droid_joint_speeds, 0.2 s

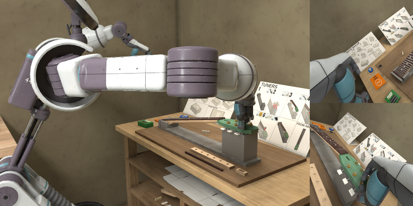R joints 130 64 -111 111 84 -39 10, 728 -249 168, 5 3 -100, 78 63 6, 3, tips 24 41 133, 26 76 136, 9 54 90. L joints 114 97 -67 121 85 -72 26, 561 517 351, 1 0 -100, -100 0 -1, 42, tips 22 -16 147, 21 -101 148, 9 -55 93. Torso joints 428. Base. Camera -19 -1274 566, 33 92 -23, 94 -35 -4

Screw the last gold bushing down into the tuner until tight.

[-0.38, -0.06, 0.48, -0.39, 1.28, -0.29, -2.01, 1.00, 0.000, 0.017, 0.000, 0.005, -0.017, 0.001, 0.000, 0.000, 0.005, 0.01, -0.01, 0.02, -0.01, 0.01, -0.02, 0.00, 0.65, 0.000, 0.000, 0.000, 0.000, 0.000, 0.000, 0.000, 0.000, 0.000, -0.008, 0.000, 0.000, 0.00]
